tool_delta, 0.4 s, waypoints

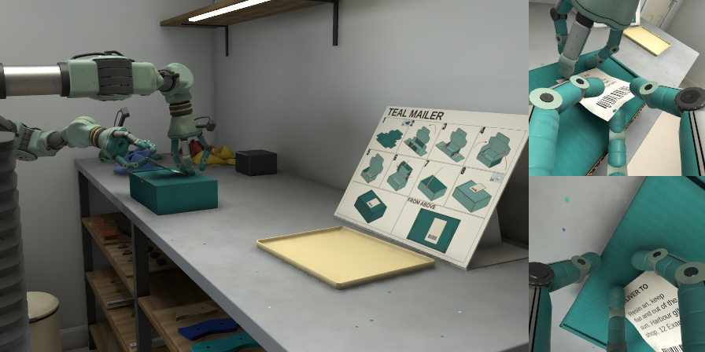R -196 237 1454, 15 98 8, -86 17 -48, 36, tips 0 -26 147, 23 12 147, -23 13 147. L -320 192 1448, 86 19 -48, -18 -76 -62, 30, tips 0 23 147, 19 -11 147, -21 -12 147. Base. Camera 330, 0 18 98, 100 0 0

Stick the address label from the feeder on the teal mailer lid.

R502500506500500501504t500500500i502501501m497503502 L502496505500500500499t500500500i500500500m501500500 B501500500
